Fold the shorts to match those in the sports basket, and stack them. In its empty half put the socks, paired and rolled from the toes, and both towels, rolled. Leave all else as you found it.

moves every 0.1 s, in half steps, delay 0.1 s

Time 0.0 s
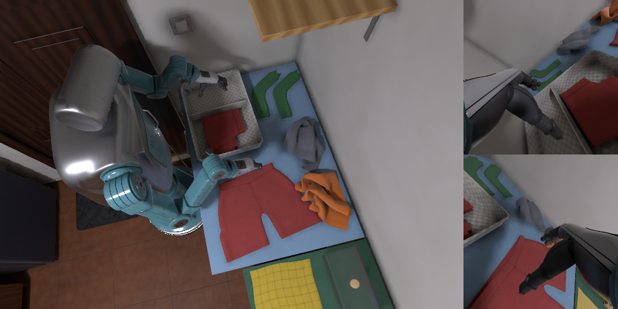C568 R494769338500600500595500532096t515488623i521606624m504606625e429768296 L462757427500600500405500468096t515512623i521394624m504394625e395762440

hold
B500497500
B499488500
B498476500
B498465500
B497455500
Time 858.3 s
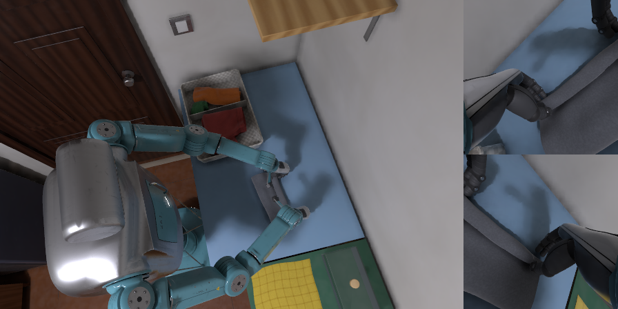C568 R546805297479597493592522531025t515527624i521567625m504566625e483738242 L530805343479597493408478469024t515472625i521434626m504433625e449731357

L506500502
R502500501
hold
hold
hold
R502490501501500498500t500496500i500504500m500505500 L499492502501500498500t500504500i500497500m500497500
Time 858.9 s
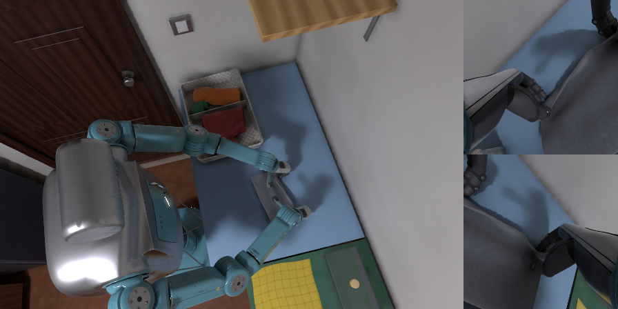C568 R546805297480598493593521531025t515527624i521567625m504566625e483738242 L530805343480598493407479469024t515472625i521434626m504433625e449731357

R504478501501500496500t500491500i500509500m500510500 L501480503501500496500t500509500i500491500m500491500
R504468501502500492500t500485500i500514500m500515500e505500477 L501470503502500492500t500514500i500486500m500486500
R499464502503500490500t501483500i500517500m500517500e505500470 L502464501503500490500t500517500i500483500m500483500
R496464499502500492500t501482500i500518500m500518500e501504471 L496466499503500490500t500519500i500482500m500482500
R488468498502500494500t500483500i500516500m500516500e498508472 L490466497502500492500t500518500i500483500m500483500
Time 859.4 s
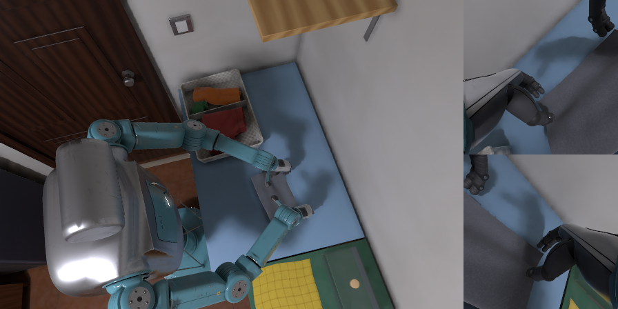C568 R547798298486599495594514532058t515511625i521583625m504584626e484738238 L531798344486599495406485469056t515488625i521417626m504417626e447732362

R477470495502500492500 L480470491502500494500
R464472493502500492500 L471472486502500494500
R457478490502500494500 L461478483502500494500e476508536
R457484490501500496500 L459484483502500494500
R459492489501500496500 L461492485502500494500
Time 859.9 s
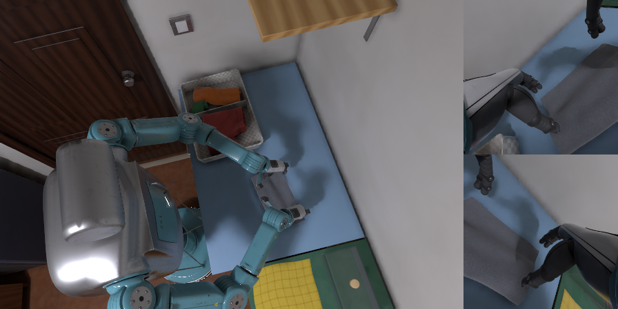C568 R539791296493600497595508532085t515496625i521596625m504597626e481742228 L524791341493600497406492468085t515503625i521404626m504403626e442734371

R463498490502500494500 L463498484501500496500
R463502490502500494500 L463502484501500496500
R463502490501500496500 L463502484501500496500
R461504490501500496500 L461504483502500494500
R463504490501500496500 L461504483
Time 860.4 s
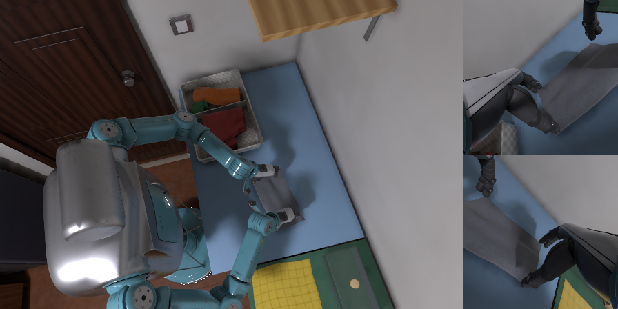C568 R528790293498600499595502532085t515496625i521596625m504597626e475747219 L513791336498600499405498468085t515503625i521404626m504403626e435739377

R469504492501500496500 L467504485501500496500
R478504495 L476504490
R489504496 L487504494
R496500499500500500500
hold
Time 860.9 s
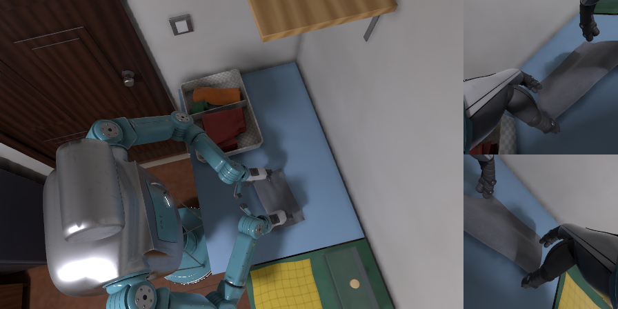C568 R524791292500600500595500532085t515496625i521596625m504597626e473749216 L508791334500600500405500468085t515503625i521404626m504403626e432741377

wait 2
R506506502501500498500t500499500i500502500m500502500 L504504501501500498500t500501500i500498500m500499500
R511510504 L510508503
R517518505501500496500 L513514504501502496500
R519522506 L518518504502502494500
R513526504501500496500 L511524504
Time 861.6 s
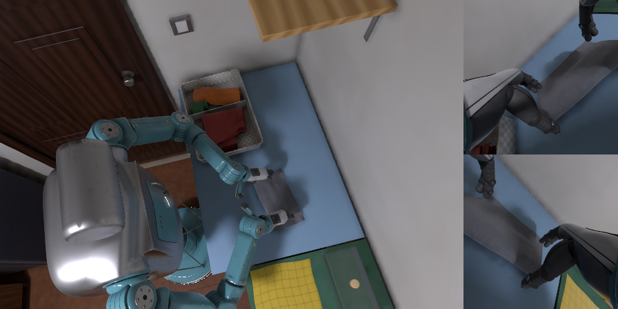C568 R526793293501600500595498532088t515495624i521598625m504598626e473749217 L510793334502600500405501468087t515504625i521402626m504402626e432741377

R506526502 L504526501
R500530500 L500528500501500498500e499504496
R500530500 L500530500
R500532500 L502532501
R500532500 L500534500
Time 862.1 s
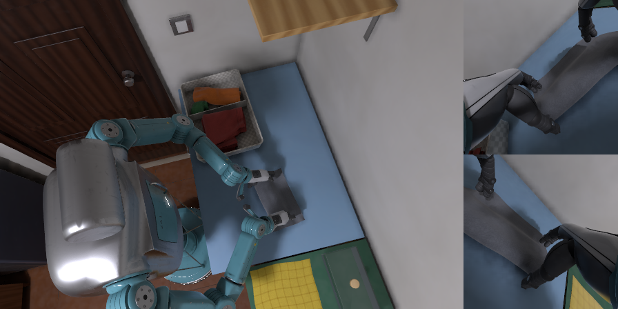C568 R527800293503600501595497532088t515495624i521598625m504598626e471751218 L512800335504600501405504469087t515504625i521401626m504402626e432743375

R500526500 L500528500
R500520500 L500520500
R500512500 L500510500
L500504500
Lm500499500
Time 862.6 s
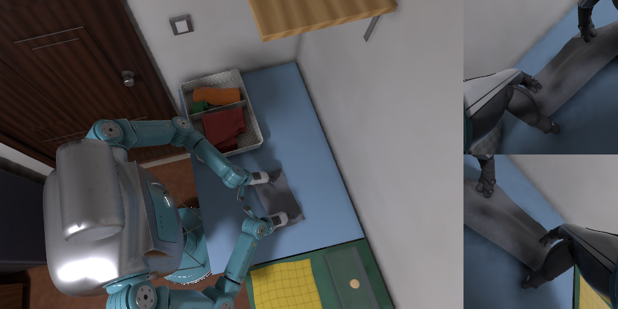C568 R528806293503600501595496532088t515495624i521598625m504598625e469752219 L512806335504600501405504469087t515504625i521401626m504402626e431745373

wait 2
Rt501504500i500495500m500495500 Lt500496500i500504500m500504500
hold
Rt500504500 Lm500504500
Rt500504500i500495500m500495500 Lt500497500i500504500m500505500
Rt500504500i500495500m500495500 Lt500497500i500504500
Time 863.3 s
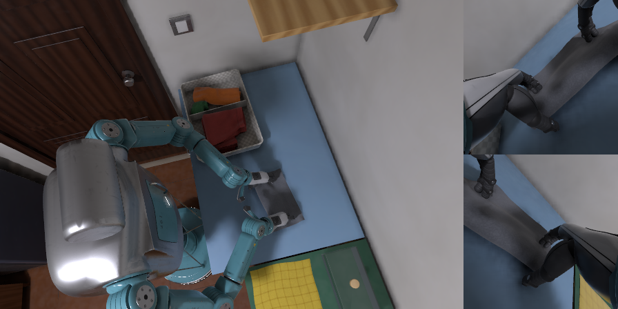C568 R528806293503600501595496532078t515500625i521594625m504594625e469752219 L512806335504600501405504469079t515500625i521405626m504406626e431745373

Rt500504500i500495500m500495500 Lt500497500i500504500m500505500
Rt500504500i500495500m500495500 Lt500497500i500504500m500505500
Rt500504500i500495500m500495500 Lt500497500i500504500m500505500
Rt500504500i500495500m500495500 Lt500497500i500504500m500505500
Rt500504500i500495500m500495500 Lt500497500i500504500m500505500
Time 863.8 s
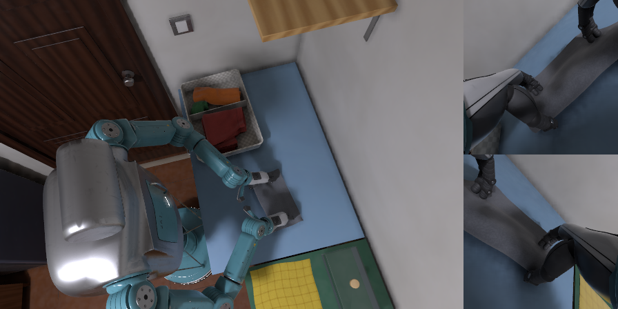C568 R528806293503600501595496532066t515506625i521587625m504587625e469752219 L512806335504600501405504469068t515496625i521411625m504413625e431745373

Rt500504500i500494500m500495500 Lt500497500i500505500m500505500
Rt500504500m500495500 Lt500497500i500505500m500505500
Rt500504500i500495500m500495500 Lt500497500i500505500m500505500
Rt500504500i500495500m500495500 Lt500497500i500505500m500505500
Rt500504500i500495500m500495500 Lt500496500i500505500m500505500
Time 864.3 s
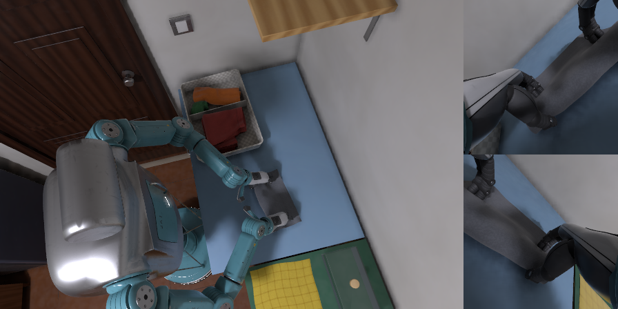C568 R528806293503600501595496532055t515511625i521581625m504581625e469752219 L512806335504600501405504469059t515492625i521417625m504419626e431745373

Rt500504500i500495500m500495500 Li500505500m500506500
Rt500504500i500495500m500495500 Lt500496500i500505500m500506500
Rt500504500i500495500m500495500 Lt500496500i500505500m500506500
Rt500505500i500495500m500495500 Lt500496500i500505500m500506500
Ri500495500m500495500 Lt500496500i500505500m500506500
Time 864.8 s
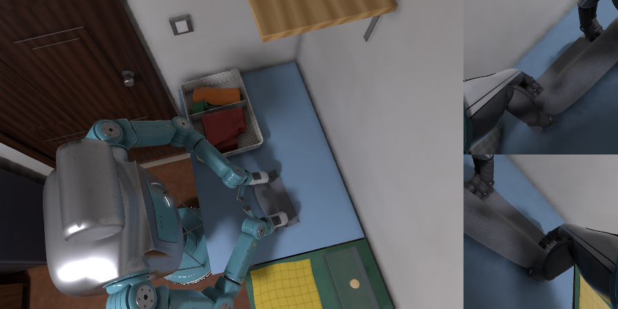C568 R528806293503600501595497532044t515515625i521575625m504574625e469752219 L512806335504600501405504469048t515488625i521424626m504427626e431745373

Rt500505500i500495500m500495500 Lt500495500i500506500m500506500
Rt500505500i500495500m500495500 Lt500495500i500506500m500506500
Rt500506500i500495500m500495500 Lt500495500i500506500m500506500
Rt500506500i500494500m500495500 Lt500494500i500506500m500507500
Rt500506500i500494500m500495500 Lt500494500i500507500m500507499
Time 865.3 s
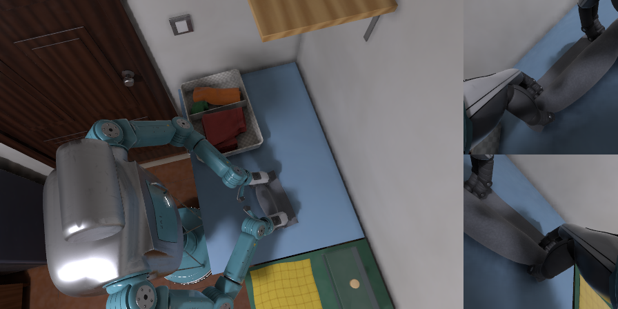C568 R528806293503600501595497532032t515520625i521568626m504567625e469752219 L512806335504600501405504469035t515483625i521432626m504435626e431745373

Rt500507500i500494500m500495500 Lt500493500i500507500m500507499
Rt500508499i500493499m500495500 Lt499493500i500507500m500507499
Rt500503499i500492499m500494500 Lt499492499i500508499m500507499
Ri500492499m500494499 Lt499492499i500509499m500507499
Rt500509499i500495499m500497499 Lt499492499i500509499m500507499
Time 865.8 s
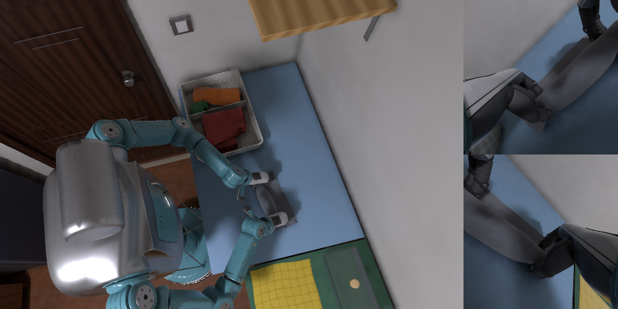C568 R528806293503600501595496532027t516521625i521564626m504563626e469752219 L512806335504600501405504469022t516478625i521439626m504442626e431745373

Rt501520496i499490497m500496498 Lt499497499i500508499m500507499
Rt502530492i499485494m500493496 Lt499491498i499507498m500504498
Rt502532490i499482493m500490496 Lt500480495i499513495m501507496
Lt501470491i498518492m501510494
Lt502469491i499519492
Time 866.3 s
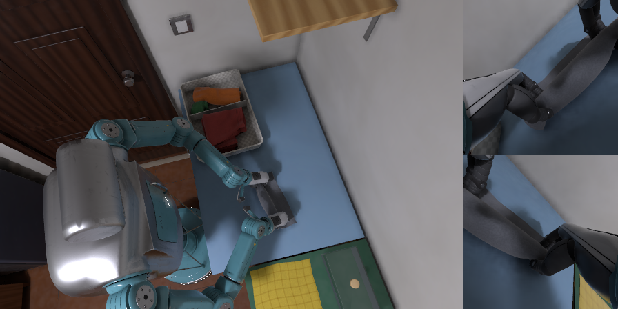C568 R528806293503600501595497532013t518532624i522560625m504560625e469752219 L512806335504600501405504469015t516475624i521445626m504445626e431745373

Ri498484494 Li499518492
Rm500491497 Lm501510496
Ri499483493 Lt501471490m501511495
Rt501524491 Li497518492
Ri500482493 Lm500512495
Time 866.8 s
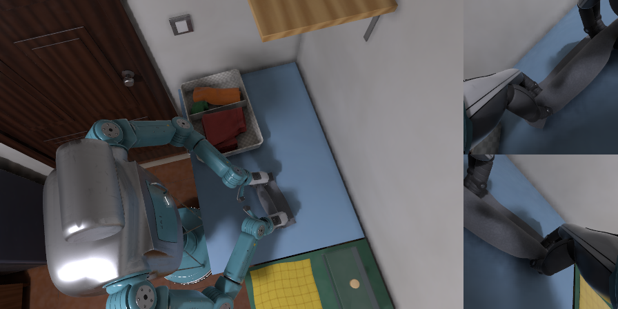C568 R527806293503600501595496532013t517532624i521559625m503560625e469752219 L512806334504600501405504469012t516473625i521446626m505446626e431745373

Rm501491496 Li499519492
Lt503471490
hold
Lt503470490i501520492
Lm501512495
Lm501512494
Lt502468489i498520491m501512494
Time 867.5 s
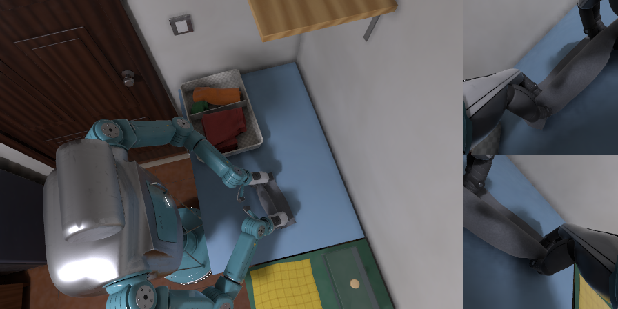C568 R528806293503600501595497531012t518532624i523559625m504560625e469752219 L512806335504600501405504469012t516474625i522447626m504447626e431745373

Lm501512494
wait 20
R498496499e506494496 L498498499499500502500
R496488499499498502500 L496492499499500504500
R494480498499498504500 L496482499499500504500
R493474496498500506500 L494476498498500506500
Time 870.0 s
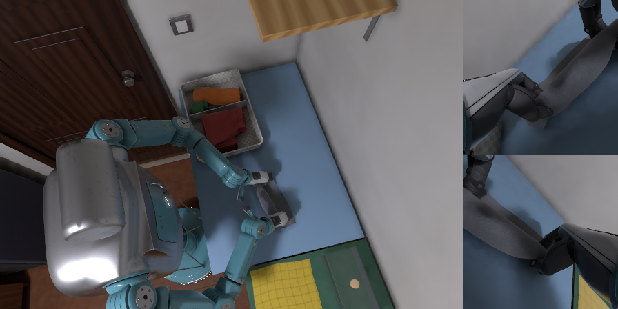C568 R527805293502600501595498532012t518532624i523559625m504560625e471751218 L511805335502600501405502468012t517474625i523448626m506447626e431744374

R493472496498500506500 L492474498498500508500
R490474497498500508500 L490474497497500510500
R489474496497500510500 L489474496497500510500
R485472495496500511500 L487474496496500511500m499512494
R483474495496500513500 L485474495496500511500
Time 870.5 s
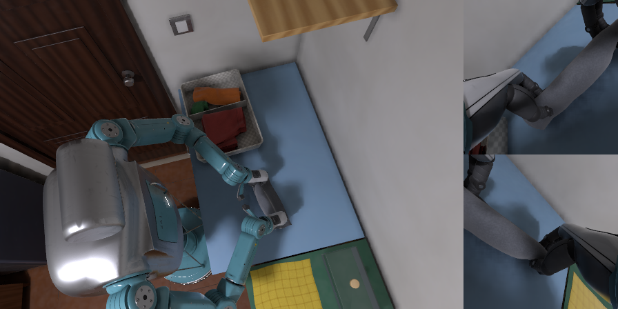C568 R524798292496600499595504532012t518531624i523558625m504559625e473749217 L508798334495600498405495468011t517474625i523448626m505448626e432742375

R483476495496500513500m500491497 L485474495496500511500m500512494
R483478495496500511500 L483476495496500513500
R481478494496500511500t500526491 L483478495498500514500e511486506
R480480491496500511500t500526490 L481482494498500512500m501512494
R480484491496500513500i497483493m501491496 L481484494496500511500
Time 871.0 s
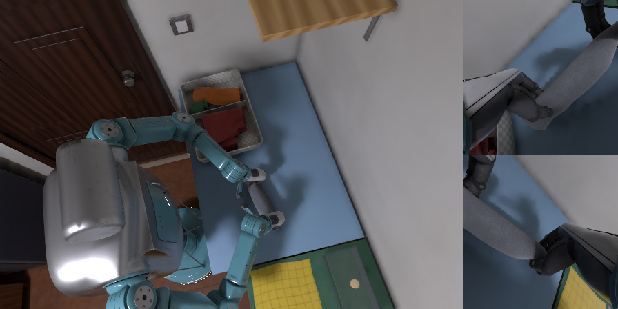C568 R519792290486599496594514532012t518531624i523558625m504558625e474748217 L504792332486599495406485468011t516475625i523449626m504448626e434740377

R479488493495500515500t500527490 L481486494495500515500
R478488495495500517500 L481488494495500517500t502466488
R477490493495500517500 L479490493495500517500
R476490490495500517500 L477490493495500517500
R476492490492500518500 L475492492494500519500
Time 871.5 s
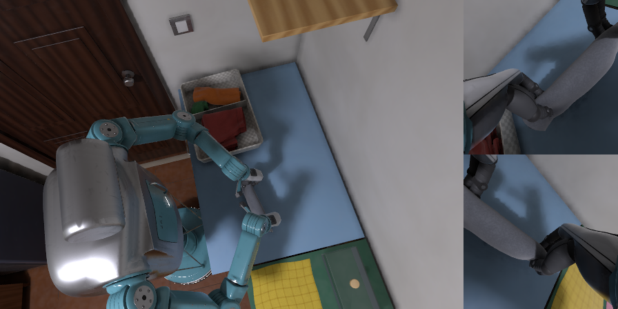C568 R513788288473596492591528531012t517531624i520558625m504558625e475747218 L498789330473596491409472469011t516475625i523449626m503449626e435739377

R475494492492500518500 L475494492494500519500
R479496493495500515500 L478496495495500515500
R483498495496500511500m500492497 L485498495496502511500i496518492
R490500497
L498500499
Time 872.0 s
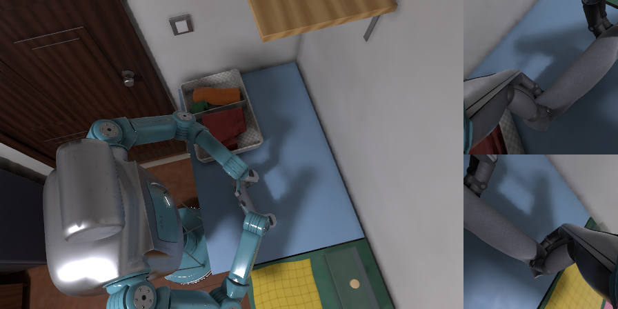C568 R506787286461591487586542529011t517531624i520557625m504557624e476746219 L492787328460591487414458471011t516475625i523450626m503450626e435738376

Lt502465488
Li496518492m502511495
hold
Lt502464488
Li497519491m504512494
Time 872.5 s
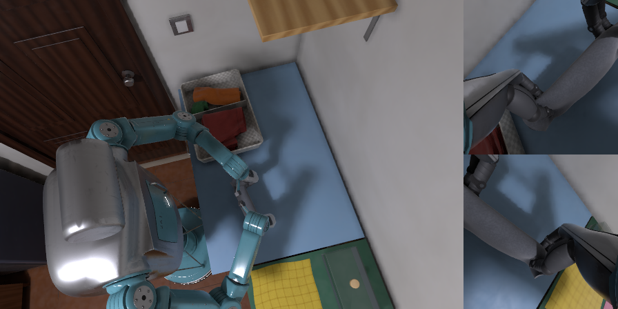C568 R506787286460591486586542529011t517531624i520557625m504557624e476746219 L492787328460591487414458471011t516476626i522451625m502450626e435738376

Lt503463487
hold
hold
hold
hold
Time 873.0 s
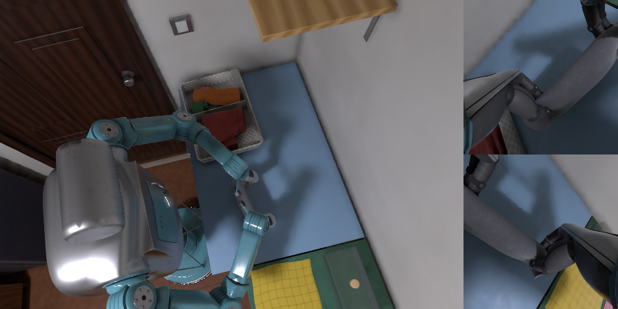C568 R506787286460591486586542529011t517531624i520557625m504557624e476746219 L492787328460591487414458472011t516476626i521451625m502451626e435738376

hold
hold
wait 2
R501506498 L499506502499498502500
R503512499499500502500 L501512503
R504518499499500504500 L503518503499500504500
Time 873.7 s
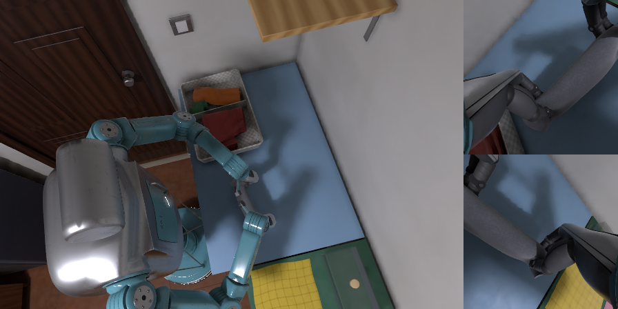C568 R506788286460591486586542529011t517531624i520557625m504557624e476747219 L492788328459590486414457471011t516476626i521451625m502451626e435738376

R506522502498500506500 L507522504499500504500
R510522503 L509522505499500504500
R511522504501500504500 L509522505499500504500
R512520502 L511520506499500502500
R514516502501500498500 L513518506501500498500
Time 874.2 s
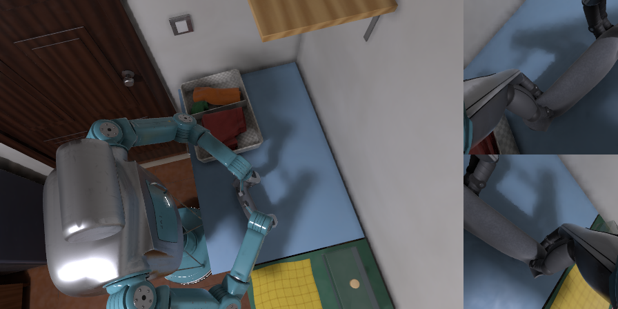C568 R508793287457589486584545529011t517531624i520557625m504557624e476747221 L494793329457589485416454472011t516476626i521451625m502451626e436739374

R517514505 L517514507501500496500
R519514506501500496500 L518514508503500497500
R522514505501500496500 L520514509501500496500
R523514505501502496500 L520514509501500496500
R523512507502502494500 L520512509502500494500
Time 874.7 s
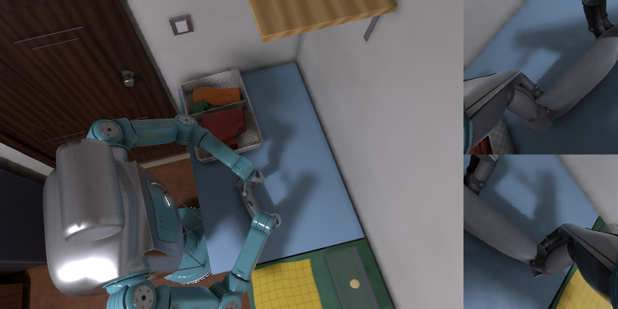C568 R513797288460590487585543529011t517531624i520557625m504557624e476747223 L499797330460590486414457471011t516476626i521451625m502451626e437739373

R521510507502500492500 L520510509502500492500
R521508507503500490500 L521510507503500490500
R522508505504500487500 L521508507504500489500
R522508505505500485500i500483493 L520508509504500487500
R519508506504500487500 L520508509505500485500
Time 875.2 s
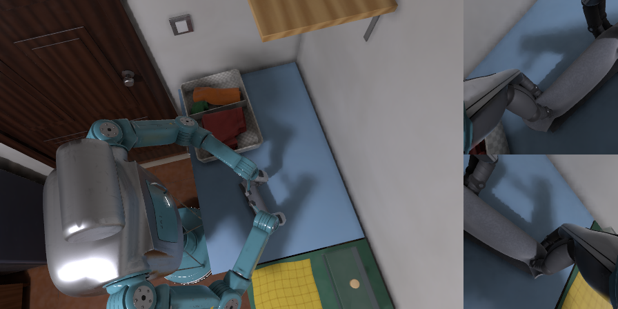C568 R519800290469594490589533530011t517532624i521558625m504557625e476747224 L505800332468594489411466470010t516476626i521450626m502451626e437740371

R521506507504500487500i499482493m501491496 L518508508507498485500e499498504
R521508507505500485500 L518508508505498485500
R519510506505500485500e498500493 L520508509505500485500
R518510504505500483500 L518510508505500483500
R520508504506500481500t501526490 L519510506506500481500t503464488
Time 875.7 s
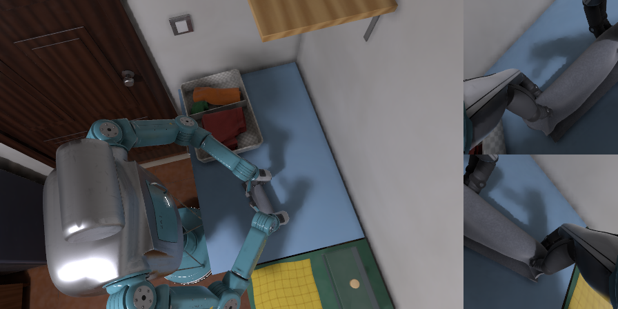C568 R524802292480598493592521532011t517532624i520558626m504558625e475748224 L510802334479598493408478469010t515475625i521449626m501450627e437740372

R516510503507500479500 L517512505507500479500
R514510502505500483500 L513510504506500481500
R510508503504500487500 L508508502505500485500
L505504504
hold
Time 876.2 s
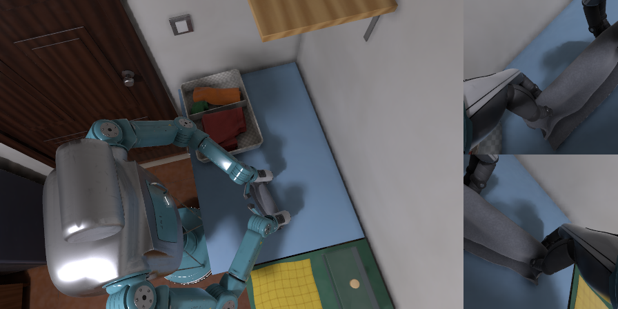C568 R528804293494600498594506533010t517533624i520559626m504558626e473749222 L514804335494600498405494468010t515474625i521449626m501450627e435742371

hold
hold
R501502498502502494500 L496502499502500494500
R499502497503502490500 L492502498503500490500
R493502496505500485500 L488502498505500485500
R491502495506500481500 L486504498508500482500
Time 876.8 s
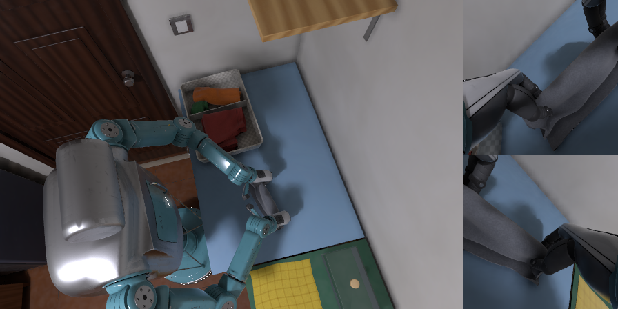C568 R528804293499600500595501532010t517533624i520559626m504558626e471751220 L513804335498600499405498468010t516474625i521449626m501450627e432744372

R491502495507502479500 L484504497509500480500
R491504495507502479500 L482506496507500479500
R493504496505502483500 L484506497505500483500
R495502496504500489500 L488506498506500487500
R499502497502500492500 L494504500504500493500
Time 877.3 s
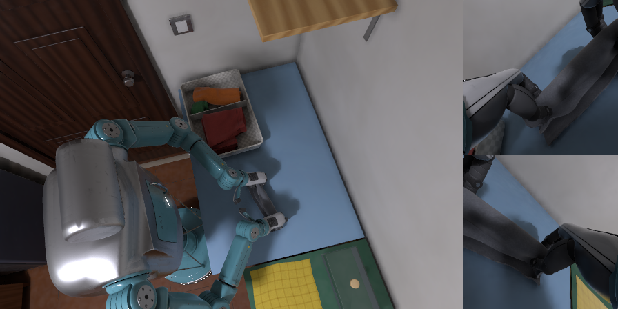C568 R526804293514599505594485531010t517534623i520559626m504559626e466754216 L511804334514599504406514469009t516473625i521448626m501449627e427747374

hold
hold
hold
L500500500500500500500
hold
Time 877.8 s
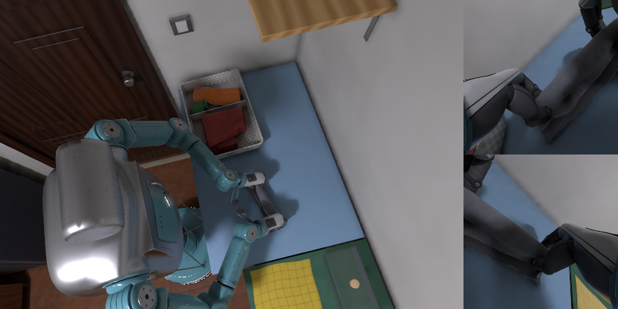C568 R526804293517598506593482531010t517534623i520559626m504559626e465754215 L510804334517598506407517469009t516473625i521448626m501449627e426748374

hold
hold
L500500500500500500500
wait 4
Rt500519493i500485494m500493496 Lt502471491i498517493m503508495
Rt498498500i501504500m500510500 Lt500493498i500493501m502490500
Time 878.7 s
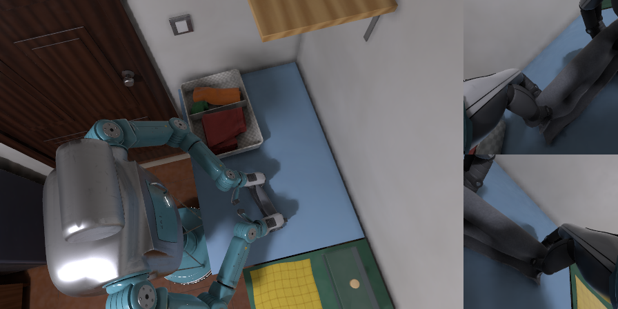C568 R526804293517598506593482531010t517534623i520559626m504559626e465754215 L510804334516599505406517469010t516473625i521448626m501449628e427747374

Rt498474502i500524501m500525501 Lt499518500i500466501m502466499
Rt498466501i500529500m500529500 Lt499528499i499465499m501464498
Rt498465499i499532497m500524499 Lt499531498i499470497m502471497
Rt499482498i500517497m500515498 Lt500525497i499482497m501483497
Rt500495499i500506499m500507499 Lt500518497i500492499m501493499
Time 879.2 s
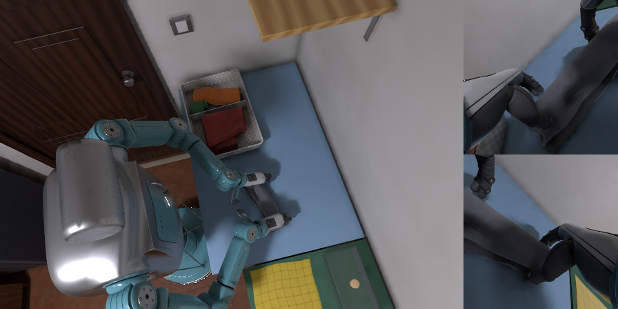C568 R526805292517598506593482531076t515500625i521593626m504590626e465754215 L510804334516599505406517469073t515498625i521410626m504410626e427747374

Rm500502499 Li500498500
hold
Lt500501499
Lt500498500
Lt500496501
Lt500495501
Lt500494501
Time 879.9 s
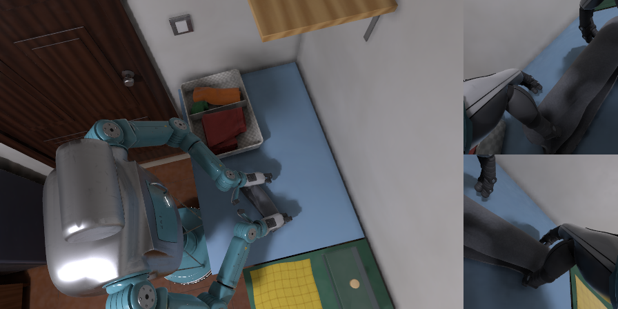C568 R526805292517598506593482531080t515499624i521594626m504594625e465754215 L510804334516599505406517469088t515509622i521406626m504405625e427747374

Lt500494501
Lt500494501
hold
Lt500496501
Lt501496501
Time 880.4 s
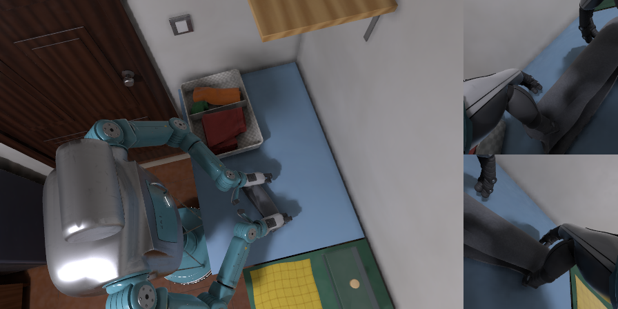C568 R526805292517598506593482531080t515499624i521594626m504594625e465754215 L510804334516599505406517469081t515502624i521406626m504405625e427747374

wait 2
Lt500498500
Lt500499500
R500498500 L499504502501500498500
R500496500 L499504504
R500496500 L497502503
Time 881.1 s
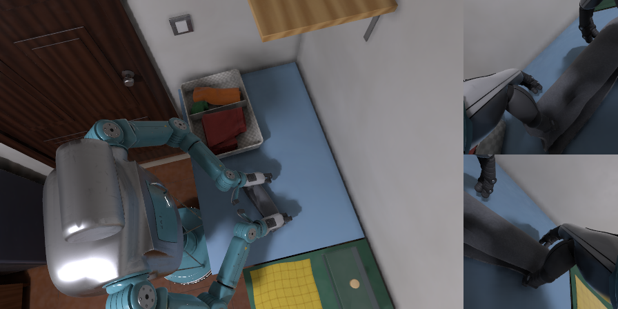C568 R526804292517598506593482531080t515499624i521594626m504594625e465754215 L510804334517598505407518469079t516499624i521406626m504405625e426748374

R502496501 L499498502t499500500
R502496501 L499498502
R500492500 L500492500t499501500
R500484500 L500486500t499501500
R500480500 L500480500
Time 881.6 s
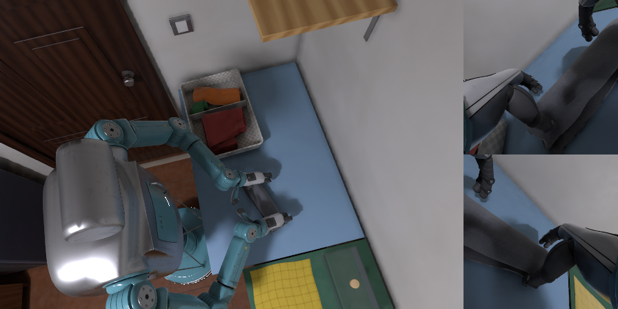C568 R526803292517598506593482531080t515499624i521594626m504594625e465754215 L510803334517598506407518469079t515500624i521406626m504405625e426748374

R500478500 L500478500t500501500
R501480498 L500478500
R500478500 L502478501
R500480500 L500480500
R500478500 L500480500
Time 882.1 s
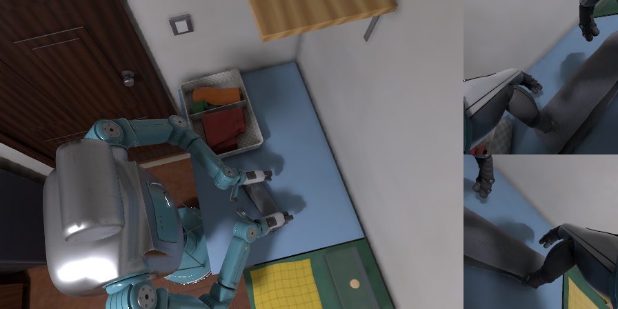C568 R526796292517598506593482531080t515499624i521594626m504594625e466753214 L510796334517598506407518469080t515501624i521406626m504405625e427746376

R500478500 L500480500
R500478500 L500478500
R500480500 L500478500
R500480500 L500478500
R500484500 L500484500
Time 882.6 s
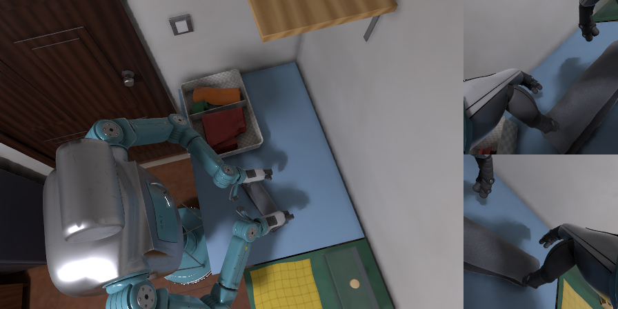C568 R526791292517598506593482531080t515499624i521594626m504594625e467752213 L510791334517598506407518469080t515501624i521406626m504405625e427745377

R500492500 L500492500
R500498500
hold
hold
R497492495 L494486511499494502500t500506500i500494500m500494500e501492511
R494480487 L486468523497490503500t500510499i500491499m500490500e498488520
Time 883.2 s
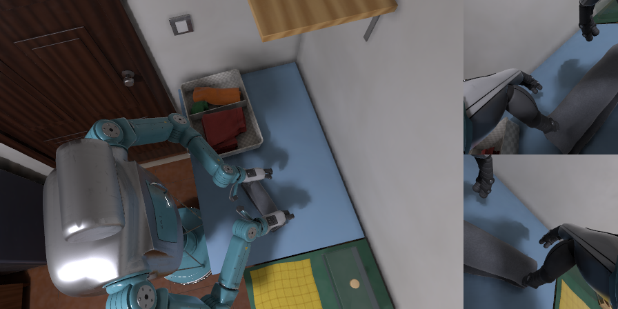C568 R526790292517598506593482531080t515499624i521594626m504594625e468752213 L510790334517598506407518469080t515501624i521406626m504405625e427745377

R492470479497500501500 L478448537495484503500e492484531
R490464474 L471438550492480504500i500496499
R490464472 L471440558492478506500
R491468470 L472452562492478506500
R491476470e502486467 L474466567494476504500
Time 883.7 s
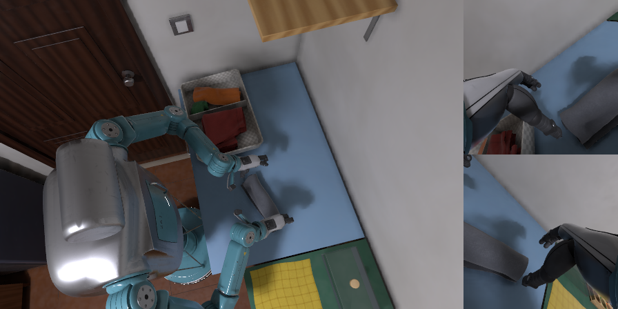C568 R524781286517598505593482531080t515499624i521594626m504594625e468749206 L503776346513599502413512453096t515511623i521396625m504396625e423740387

R491482470 L475478572496472501500
R491486470501500498500 L476484576496470501500
R491488468 L475486578496470501500e468484534
R491488468501500496500 L474486582496470499500e468482536
R491490468 L473486584496470499500e464484535
